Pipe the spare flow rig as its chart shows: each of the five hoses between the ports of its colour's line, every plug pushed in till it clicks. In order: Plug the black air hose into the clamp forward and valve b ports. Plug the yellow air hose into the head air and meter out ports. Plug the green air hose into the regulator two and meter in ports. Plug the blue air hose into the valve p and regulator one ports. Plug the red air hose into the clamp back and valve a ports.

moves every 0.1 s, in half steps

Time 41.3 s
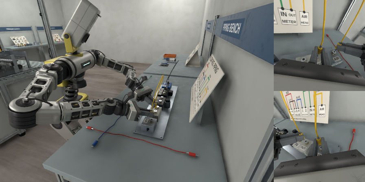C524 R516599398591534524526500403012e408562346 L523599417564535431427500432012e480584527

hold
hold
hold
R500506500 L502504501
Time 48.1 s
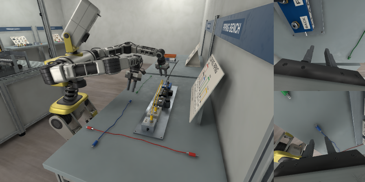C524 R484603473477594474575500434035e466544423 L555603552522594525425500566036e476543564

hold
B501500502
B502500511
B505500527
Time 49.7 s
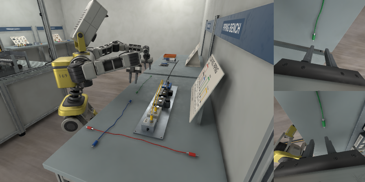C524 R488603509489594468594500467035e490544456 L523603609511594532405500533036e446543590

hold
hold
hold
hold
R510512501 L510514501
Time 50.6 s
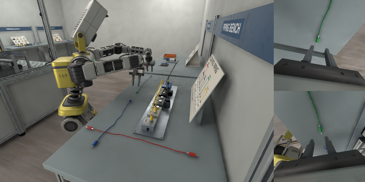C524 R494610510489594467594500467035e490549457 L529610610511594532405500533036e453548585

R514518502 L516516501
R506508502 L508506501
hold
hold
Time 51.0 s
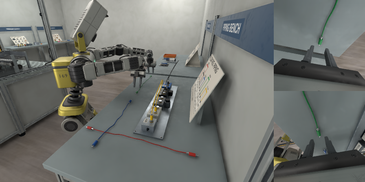C524 R495612510489594468594500467035e489550458 L532612610511594532406500533036e455550583

hold
R500512500500502500500 L500512500
R503526499 L501526498
R503538499 L501540496
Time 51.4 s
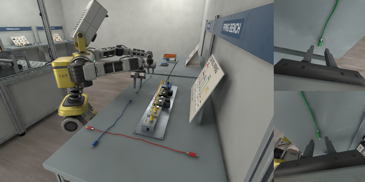C524 R496616510488594468594500466035e489552458 L532616609511594532406500533036e455551583

R502544501500502500500 L501546496
R499538502 L501540498
R500528500 L501526498
R500514500 L501512498
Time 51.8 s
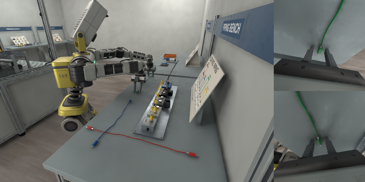C524 R496624510488594468594500465035e489557459 L532624609511594533406500533036e456555582

L500504500
hold
hold
R500500500500500500465 L500502500500502500464
hold
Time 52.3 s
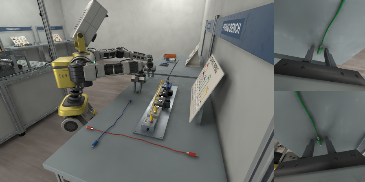C524 R496624510488594468594500465033e489557459 L532623609512594533406500534018e456555582

hold
hold
hold
hold
R501484503505502497500e506480489 L501484498492494498500
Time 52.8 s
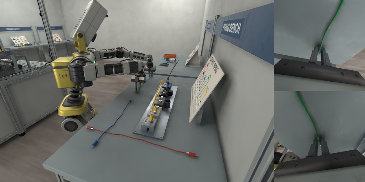C524 R496623510488594468594500465012e489557459 L532623609512594532406500534012e456555582

R503466503513502494500 L501466496485488493500
R504454501516504488500 L501452492480482489500
R504454499519506487500 L500454487477480486500
R506462496521506486500 L503462484475480486500
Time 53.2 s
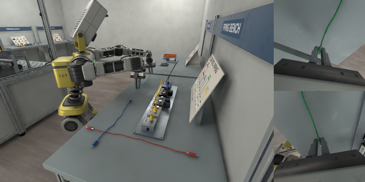C524 R497614511496598481592496462012e492550451 L532614607517597519403513520012e453552585

R506474489521506486500 L502472482475478488500
R505480485521506486500 L502480480475478488500e481490515
R505480485521506486500 L502482480475478486500
R505480485523506487500 L503480478473478485500
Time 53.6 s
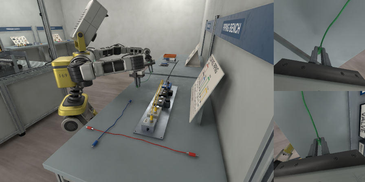C524 R498609508507600498590493457012e496545439 L533609602525597504403525499012e448550589

R505482485521506486500 L503480478473478485500
R505482485521506486500 L503482478475478486500
R505482485521506486500 L502480480475478486500
R505482485521506486500e500484449 L504480476475480486500
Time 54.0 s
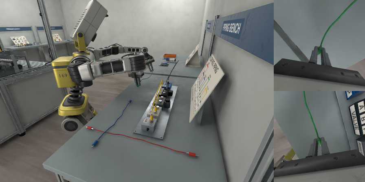C524 R499605504518597514587491451012e497543427 L533605598536593491409534477012e443550594

R505482485521506486500 L502482473475480486500
R506484483521506486500 L501484471475478486500
R507484483521506486500 L502484469473478485500e471500518
R507486483521506486500 L503486465473480487500
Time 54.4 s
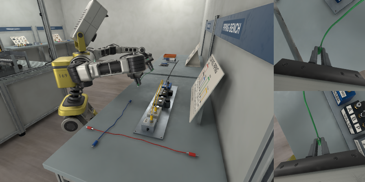C524 R500601501530591529583490445012e496541416 L534601591549585480418537456012e436551598

R507486483521506486500 L503486465475480486500
R507488483521506486500 L502488463475478486500
R507488485521506486500 L500486462475478486500
R510488489521506486500 L498486460475478486500
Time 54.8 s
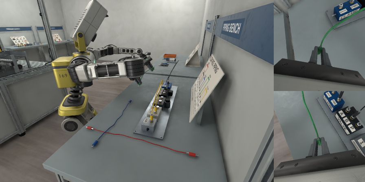C524 R502598497541581542580491440012e495543406 L534598583561575474431535437012e429552601

R514488496521506486500 L495488456475478486500
R520488504521506486500 L489490450475480486500
R526488511522506484500 L484490444475480486500
R530490518522506484500 L478492438475478486500
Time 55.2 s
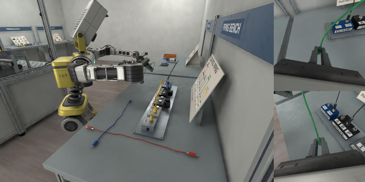C524 R507596499551568552576492435012e494547400 L532596571573562473446529421012e423553603

R534492526521506486500 L474494433473478487500
R536492531521506486500e505526510 L470492429473480487500
R538492533521506486500e505528512 L468494429475480488500e480530502
R538492533521506486500e503532516 L468494429475478488500e485546501
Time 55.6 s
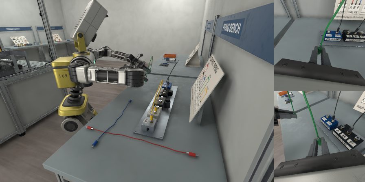C524 R515594505560553559572496431012e495554402 L525595555583549474462516409012e417557605

R539492534521506486500 L470494431475478486500e492548498
R538492531521506486500 L471492434475478486500e502548492
R535494528519504485500 L472492436477480486500e509548490
R527494521514504488500 L479492453482484490500
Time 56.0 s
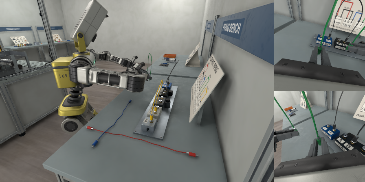C524 R523593512567538563569499428012e495561406 L518593541591537480478503403012e417567603

R517494514511502493500 L486494470488490492500
R506498506 L494498486
hold
R500500500 L500500500500500500500
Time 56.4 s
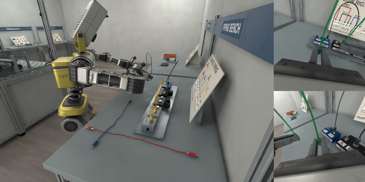C524 R524592513568534564569500427012e495564407 L517592538592534482481500402012e418571602

hold
R500500500
B500500498
B498500491
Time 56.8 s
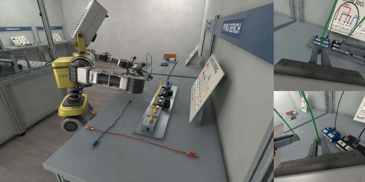C524 R524592513569534564568500427012e495564407 L517592538592534481480500402012e419571602

B496500480
B493500467
R501500498 L501500498 B491500454
B489501444
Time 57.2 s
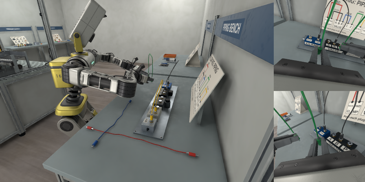C524 R525592498576534556559500420012e485564397 L521593523590534471469500405012e428571599

R501500498 L501500498 B488501437
R499500497 B487501431
R499500497500502500500 L501500498 B486501427
B486501425
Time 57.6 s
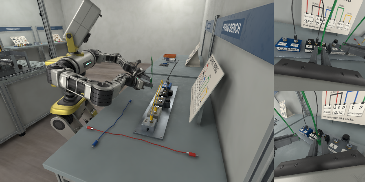C524 R521592469586534538540500408012e462564381 L522593495581534452450500414012e448571590

B486501426
B487501430
B488501436
B489500444
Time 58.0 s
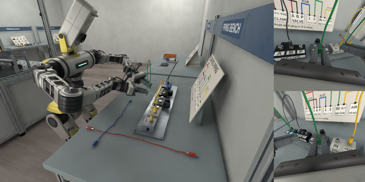C524 R511592444592534519520500402012e434564369 L518593469570534437433500426012e466571576

L499500502 B491500453
B493500464
R501500503 L501500503 B495500476
B498500489
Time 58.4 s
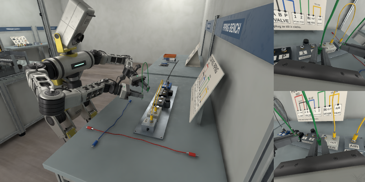C524 R505592433593534510510500401012e418564365 L514593457563534430426500433012e473571568

R501500503 L501500503
L501500503
R502500501
R500500500500498500500
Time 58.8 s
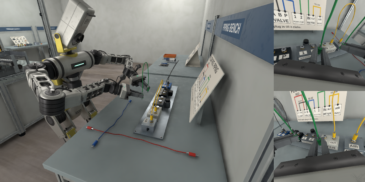C524 R505592433593534510511500401012e418564366 L515592458563534430426500433012e474570568

R500500500
hold
hold
R526500492 L526500492
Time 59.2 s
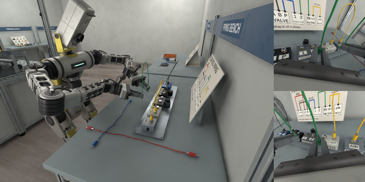C524 R506592433593534511511500401012e418564365 L515592457563534430426500433012e474570568

R554500484 L552500483500498500500
R573506482500498500500 L568506472
R581512484e527498526 L572512465502498501500
R572522492e530502531 L560522465
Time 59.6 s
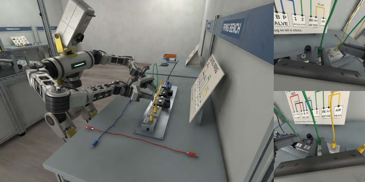C524 R522594429593534511512500401012e422564369 L530594451564534431427500432012e478572560

R554528501 L542528467
R528526503 L519526479
R508518501 L504518493
R499508502 L500508500
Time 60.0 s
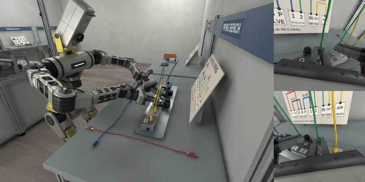C524 R527599429593534511512500401012e426566373 L534599447564534431427500432012e481575555

hold
hold
hold
R500504500 L500506500
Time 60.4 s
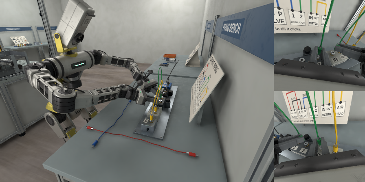C524 R527599430593534511512500401012e426567374 L534599447564534431427500432012e480575555

R502510501 L500510500
R502516501 L501514498
R500518500 L501518498
R500518500 L500520500
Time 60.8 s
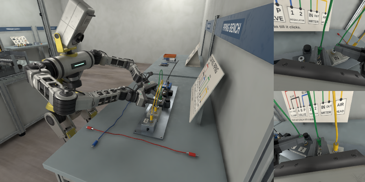C524 R527602430593534511512500401012e426569374 L534602447564534431427500432012e480577554

R500520500 L499522502
R500530500 L500530500
R500538500 L500538500
R502542501 L500544500
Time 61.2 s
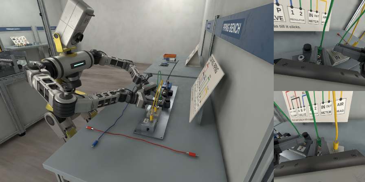C524 R527604430594531511512499401012e425572375 L534604447565531431427501432012e479580554

R502548501e501510504 L500550500
R500542500 L500542500e501504498
R502540501 Le503498497
R502534501 L500534500
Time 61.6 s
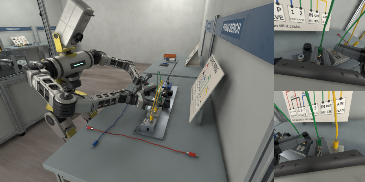C524 R527605430595530511512499401012e425573375 L534605447565530431427501432012e479581554

R502524501 L500526500
R502512501 L500512500
R502500501 L500502500
R500498500 L500498500
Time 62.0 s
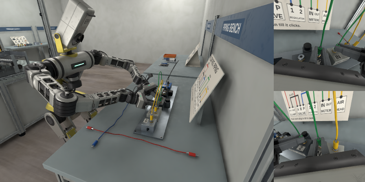C524 R527605430593534511512500401012e425571375 L534605447564534431427500432012e480579554

hold
hold
hold
R500498500500500500510 L499498502500500500510
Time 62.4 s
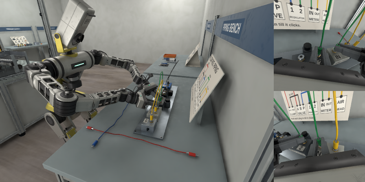C524 R528605430593534511512500401012e425571374 L534605447564534431427500432015e480578554

R500498500500500500509 L499498502500500500509
hold
hold
R494500500 L497500503
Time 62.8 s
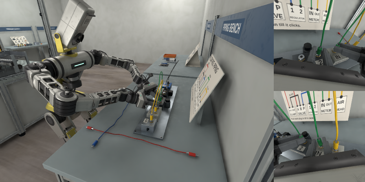C524 R527605430593534511512500401021e426570375 L534605447564534431427500432021e480578554

R478496497 L485496514
R462492494 L472494529
R446490493 L462490540
R437490488497498503500e466482462 L459488543504502501500
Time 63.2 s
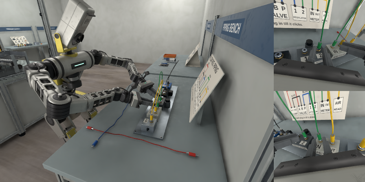C524 R518603428593535511512500401021e421570370 L527603454564535431427500432021e477577560

R442492479490492511500 L462492532516508503500
R451494469485486520500 L469496519524514504500
R455498462481484525500 L473498512530516505500
R456498461479482525500 L473498512531516508500
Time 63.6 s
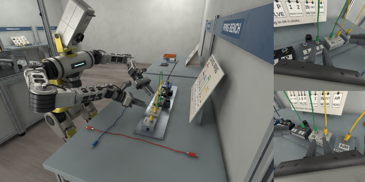C524 R507602421586549515523490403021e414558361 L520602458556550433420510440021e476568566

R454498462479482525500 L473496512531516508500
R454496462479482527500e472410489 L473498512531516508500
R454496460479484527500e473406498 L472498514531516508500e509464492
R454496460481484525500 L472496514532516506500
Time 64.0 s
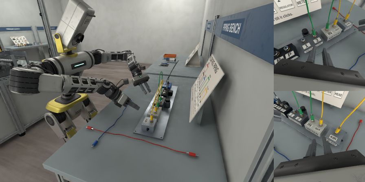C524 R496601413572567517538481409021e408540358 L514601461545567441413517454021e478560565

R454496460481482525500 L473496512532518506500
R455498458479482527500e472448501 L471498512533518509500
R456498461479484527500e474474496 L470498514531516508500
R454500462479484527514e477490493 L470498514532516506515
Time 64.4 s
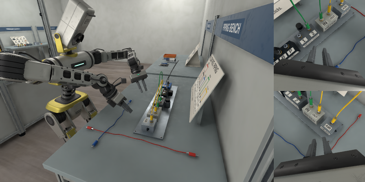C524 R486600404556582513553477418024e401529358 L507600464534582454407522471021e480555562

R454502462479482527500e480490496 L471502512532516506500
R455504462479482527500e485486499 L474502510531516508500
R457506465479482525500e489486501 L472504510531516508500
R454506466479482525500 L470506507532516506500
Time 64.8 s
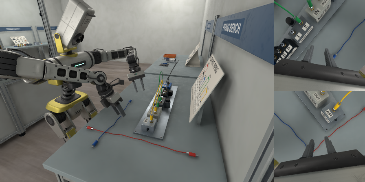C524 R476601396538592506568477431035e397526357 L501601467524593471403522488036e484551556

R455506464479484525500 L470508507532516506500
R455506464479484525500e498502499 L472506510532516506500
R457506465479484525500e497508495 L472506510531516508500
R457506465479484525500 L470506507531516508500
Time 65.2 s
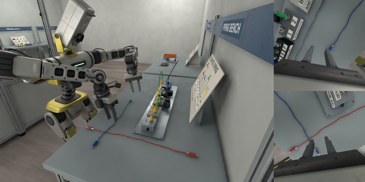C524 R466602388520598495580481443035e396526357 L495602469517598492402517505036e487548547

R455506464479482527500 L472504508532516506500
R455504464479482527500e502502501 L472504510532516506500
R457502463479484525500e499510496 L472504510532516506500
R457504463481484525500 L472504510532516506500
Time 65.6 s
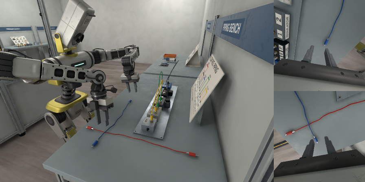C524 R456603380502598481590490457035e395527356 L488603471513598514403510521036e490546536

R457504463479484525500 L472502508531516508500
R461508466480484523500e503508499 L476508509527514507500
R470524476486488518500e506524494 L481524506522510505500
R482538484492492512500 L488538505514508502500
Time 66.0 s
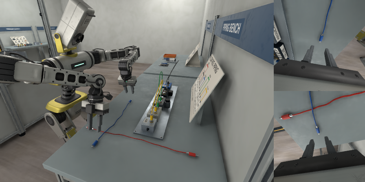C524 R449607373490594469595500467035e396529356 L484607472511594531405501531036e491546526

R492540493 L495540503
R498532499 L498532499
R499516502 L498518499
L500506500500500500500
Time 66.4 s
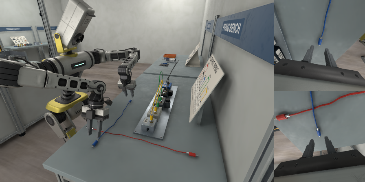C524 R448612373489594468595500468035e398532355 L483612472511594532405500532036e492549525

R500500500498500499500 L500500500
hold
hold
R500512500e501516496 L501512498
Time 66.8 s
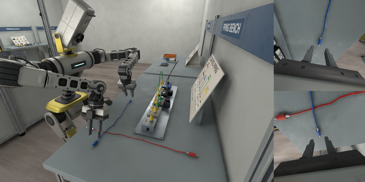C524 R448612373489594467595500468035e398532355 L483612472511594532405500532036e492550525

R500528500e502530492 L501526498
R501542498502502501500e506532494 L500540500
R501546498 L500546500
R500540500 L500540500
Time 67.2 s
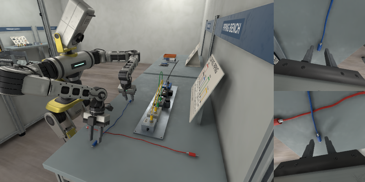C524 R448621373488594468595501467035e400538354 L483621472511594532405500532036e492554524

R500528500 L500528500500498500500
R500514500 L500514500
L500504500500500500500
hold
hold
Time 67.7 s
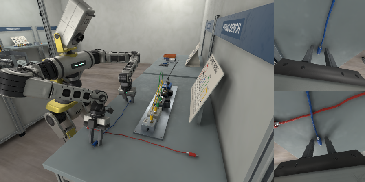C524 R448624373489594468595500468035e401540354 L483624472511594532405500532036e492555523

R500502500500500500464 L500502500500500500464
hold
hold
hold
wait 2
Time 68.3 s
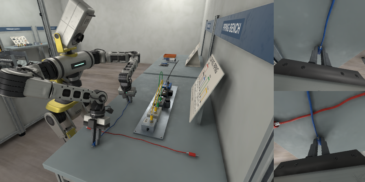C524 R448624373489594468595500468012e401540354 L483624472511594532405500532012e492555523

R503480503506506494500 L501478498492494498500e501482515
R508456507513510485500e480494496 L504456495482490496500e498472531
R515446513519512481500e459482489 L511446499475486494500
R525452521522514478500 L520452509469482492500
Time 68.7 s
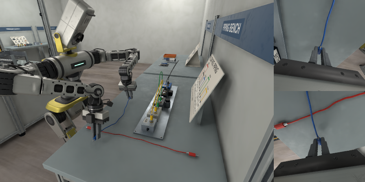C524 R451615375497598479591494460012e395538353 L485615472512597519403508523012e491551530

R535462528523516476500 L532464519467482491500
R542472533523516476500 L541472524470482490500
R545478536523514476500 L542478526470480490500
R547478536523514476500 L544478527467480491500
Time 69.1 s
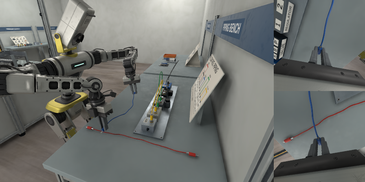C524 R460609382514599495584485448012e391538351 L493609477518598497402518505012e487550548

R547478536523516476500 L544478527467482491500
R549478537523516476500 L546478527470482490500
R552478540523516476500 L550478529470482490500
R555478543523516476500e513498504 L551480529467482491500
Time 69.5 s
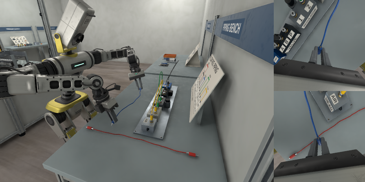C524 R471604391532594509574481435012e391540351 L504604483527593477404524486012e478552565

R560480549521514475500 L555482532467482491500
R563482552521514475500 L557482533469480492500
R566484555523516476500 L559482532469480492500
R568482558523516474500 L561482532468482490500
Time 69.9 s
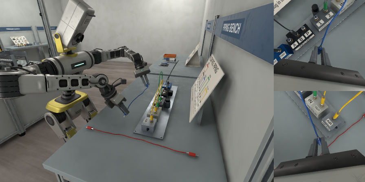C524 R486600403550584519562480424012e397541353 L517600490537584460409524466012e467553577

R568484564523514476500 L558484527468482490500
R569484566523514476500e550514522 L552486521470482490500
R570486571521514475500e556516529 L545486510469482492500
R568488577521514475500e557526531 L540488500469482492500
